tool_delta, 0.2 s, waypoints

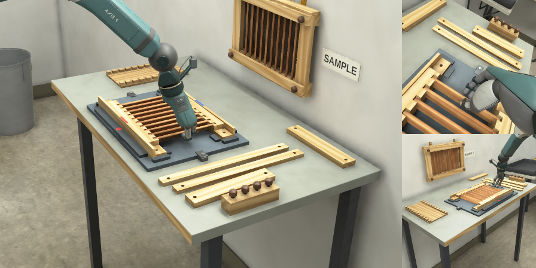R -32 725 1435, -2 82 57, 43 52 -74, 12, tips 15 33 125, 21 60 126, 4 60 125. Base. Camera 763, 1 46 89, 100 -1 0

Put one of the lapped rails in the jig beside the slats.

R508494470500499499499t500500500i500500500m500500500 B500500500
